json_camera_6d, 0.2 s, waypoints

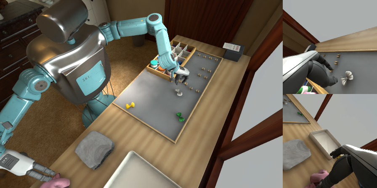R -382 276 515, 7 59 81, 90 32 -31, 96, tips 15 -12 123, 21 106 124, 4 106 125. L 243 -72 847, 6 58 81, -95 27 -12, 13, tips 15 -27 125, 15 -67 125, 6 -43 74. Base. Camera 763, -7 -59 -81
{"right": {"position": [-0.382, 0.276, 0.515], "rotation": [0.438, -0.744, 0.504, 0.896, 0.319, -0.308], "gripper": 0.096, "thumb": [0.015, -0.012, 0.123], "index": [0.021, 0.106, 0.124], "middle": [0.004, 0.106, 0.125]}, "left": {"position": [0.243, -0.072, 0.847], "rotation": [0.294, 0.765, -0.572, -0.954, 0.275, -0.123], "gripper": 0.013, "thumb": [0.015, -0.027, 0.125], "index": [0.015, -0.067, 0.125], "middle": [0.006, -0.043, 0.074]}, "base": [0.000, 0.000, 0.000]}

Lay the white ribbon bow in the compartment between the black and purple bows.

{"right": {"position": [-0.382, 0.275, 0.514], "rotation": [0.438, -0.744, 0.504, 0.896, 0.318, -0.309], "gripper": 0.096, "thumb": [0.015, -0.012, 0.123], "index": [0.021, 0.106, 0.124], "middle": [0.004, 0.106, 0.125]}, "left": {"position": [0.243, -0.065, 0.851], "rotation": [0.296, 0.761, -0.577, -0.953, 0.280, -0.120], "gripper": 0.014, "thumb": [0.015, -0.026, 0.125], "index": [0.015, -0.067, 0.125], "middle": [0.006, -0.044, 0.074]}, "base": [0.000, 0.000, 0.000]}
